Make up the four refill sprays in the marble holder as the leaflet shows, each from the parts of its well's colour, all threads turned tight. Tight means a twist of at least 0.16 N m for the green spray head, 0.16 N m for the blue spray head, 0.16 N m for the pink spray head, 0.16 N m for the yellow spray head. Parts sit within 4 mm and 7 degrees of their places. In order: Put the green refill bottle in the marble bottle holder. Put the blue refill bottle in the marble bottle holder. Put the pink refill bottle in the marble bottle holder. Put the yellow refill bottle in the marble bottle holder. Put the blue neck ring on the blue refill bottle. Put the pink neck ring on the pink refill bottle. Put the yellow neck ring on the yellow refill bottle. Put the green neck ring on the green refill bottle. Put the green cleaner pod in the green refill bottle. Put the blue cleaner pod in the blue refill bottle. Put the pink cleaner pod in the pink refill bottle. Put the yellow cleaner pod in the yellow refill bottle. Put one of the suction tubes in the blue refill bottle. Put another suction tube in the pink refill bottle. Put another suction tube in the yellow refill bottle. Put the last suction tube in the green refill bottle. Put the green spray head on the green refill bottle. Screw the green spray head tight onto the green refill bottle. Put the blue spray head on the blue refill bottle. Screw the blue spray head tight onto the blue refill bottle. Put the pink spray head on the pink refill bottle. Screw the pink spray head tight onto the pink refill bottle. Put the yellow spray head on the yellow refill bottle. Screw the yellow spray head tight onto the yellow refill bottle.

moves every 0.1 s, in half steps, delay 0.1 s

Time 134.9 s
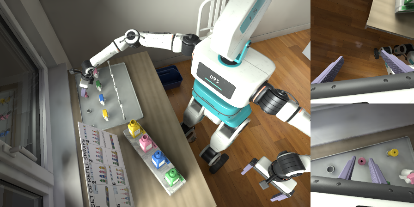C556 R379779458462593503507500600044e470690481 L606732298500600500434500575128e676686313

hold
R500502500
hold
hold
R500500500499500498460
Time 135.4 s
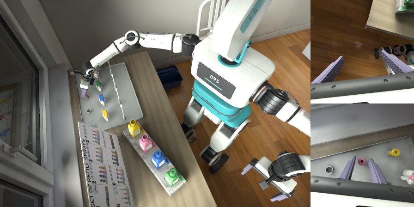C556 R379781458462593503507500600044e470691481 L606732298500600500434500575128e676686313

R500500500499500498460
R500500500500502500460
R500500500
R500500500500500500460
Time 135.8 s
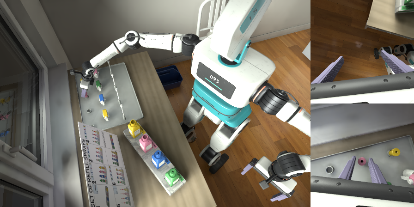C556 R379781458463593503508500600032e470691480 L606732298500600500434500575128e676686313

R500500500500498500475
hold
hold
R500484500
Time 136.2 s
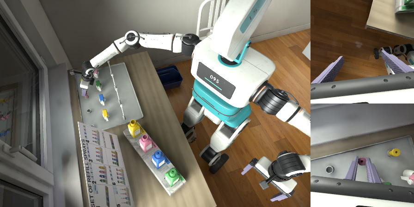C556 R379781458462593502507500600026e470691480 L606732298500600500434500575128e676686313

R502458499
R509430492e505458522 Le498500501
R522412482
R539412468
